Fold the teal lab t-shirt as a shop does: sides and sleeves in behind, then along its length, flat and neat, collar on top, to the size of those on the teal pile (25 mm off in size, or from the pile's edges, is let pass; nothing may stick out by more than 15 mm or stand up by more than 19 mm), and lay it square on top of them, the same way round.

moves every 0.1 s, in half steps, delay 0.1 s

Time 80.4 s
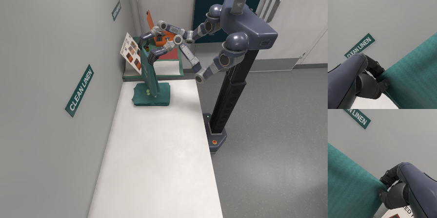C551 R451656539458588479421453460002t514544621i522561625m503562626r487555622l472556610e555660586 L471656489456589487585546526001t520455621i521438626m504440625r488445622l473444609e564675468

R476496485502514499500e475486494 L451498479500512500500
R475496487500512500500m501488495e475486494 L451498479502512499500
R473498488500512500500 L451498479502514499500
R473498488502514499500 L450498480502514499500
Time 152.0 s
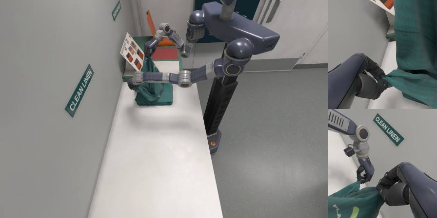C551 R468656507472593476429464440000t515553619i522555625m503556625r487551622l472553610e543677556 L437701471493599508563510423000t515456622i518440626m504441625r487448622l472446609e532660438

R502484499498504504500 L521452459506484505500
R502484499497506502500 L523452457506484505500
R502484499497506502500 L525452456506484505500
R502482499498504504500 L526452452506482505500
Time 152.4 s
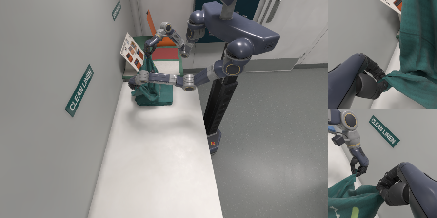C551 R467652507470592476428461443000t515553619i522555625m503556625r487551622l472553610e543676556 L442690462487599512571517432000t515456622i518440626m504441625r487448622l472446609e539667438

R503480500498504504500 L528450451506482508500
R503480500498506504500 L528450448506482508500
R502482499496506505500 L530452447505482506500
R502482499496506505500 L532452443505482506500e517512499
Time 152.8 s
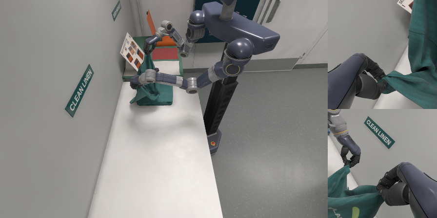C551 R467649507466591475427458446000t515553619i522555625m503556625r487551622l472553610e542676557 L446681453480597514578524442000t515456622i518440626m504441626r487448622l472446609e543671437

R502480499498506504500 L534452442506482508500
R500480500498506504500 L535452441506480508500
R500480500496506505500 L536454438503480508500
R502480499496506505500 L537454437503482508500
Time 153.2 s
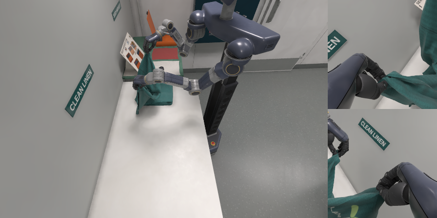C551 R466645507462589475426454451000t515553619i522555625m503556625r487551622l472553610e540675558 L454669438471595514584532457000t515456622i518440626m504441626r487448622l472446609e548675435

R500478497496506505500 L540456434503482508500
R500478497496506505500 L541456431503482508500
R502480499498506504500 L541456431503480508500e499500496
R500480500499506506500 L544458432503480508500e496498495
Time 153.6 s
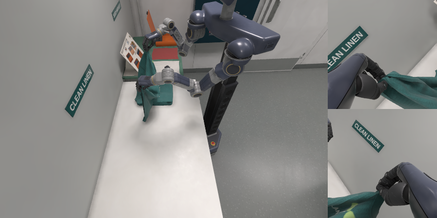C551 R465641507458587474425451455000t515553619i522555625m503556625r487551622l472553610e539674558 L461661425465593512587537468000t515456622i518440626m504441626r487448622l472446609e549676433

R500480500498506507500 L545458433503482508500e494500492
R499480498496506505500 L545458433502482509500e490498487
R499480498498506504500 L545458433502482509500e488496487
R499480498498506504500 L546460435502482509500e485494487
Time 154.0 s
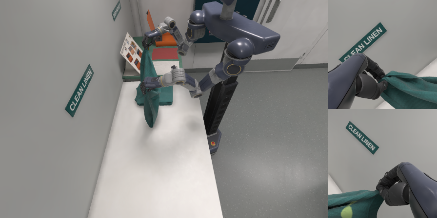C551 R464637507454585475425447460000t515553619i522555625m503556625r487551622l472553610e537673559 L469651411457590508588544482000t515456622i518440626m504441626r487448622l472446609e548676431

R500480497496506505500 L546462438502482509500e482492486
R499480498498506507500 L545462440500482507500e479490486
R499480498499506506500 L546462442500482507500e478486484
R499482498498506504500 L548464444499482508500e478486481
